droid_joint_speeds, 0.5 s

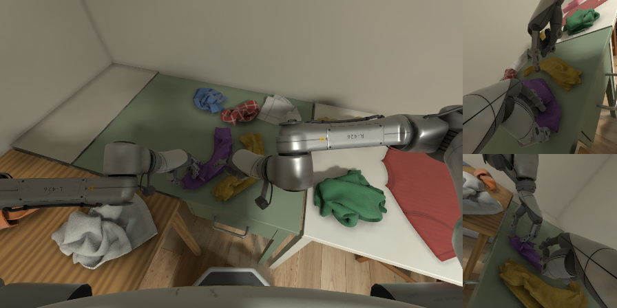R joints 60 50 -76 132 -153 56 -120, 439 -11 849, 14 16 -98, 66 72 21, 0, tips 27 86 102, 31 119 131, 5 43 70, -11 41 64. L joints 39 67 -76 136 23 -45 45, 459 151 810, 4 -3 -100, -63 77 -5, 32, tips 15 -26 134, 25 -75 136, 6 -75 136, -12 -76 132. Torso joints 699. Base. Head 0 53. Camera 129 1 1389, 59 0 -80, 0 -100 0

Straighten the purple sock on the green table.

[0.00, 0.00, 0.00, 0.00, 0.00, 0.00, 0.00, 1.00, 0.000, 0.000, 0.000, 0.000, 0.000, 0.000, 0.000, 0.000, 0.000, 0.000, 0.000, 0.000, 0.01, -0.09, -0.04, -0.11, -0.04, 0.02, 0.01, 0.69, 0.000, 0.000, 0.000, 0.000, 0.000, 0.000, 0.000, 0.000, 0.000, 0.000, 0.000, 0.000, 0.002, 0.000, 0.000, 0.000, 0.00, 0.00]
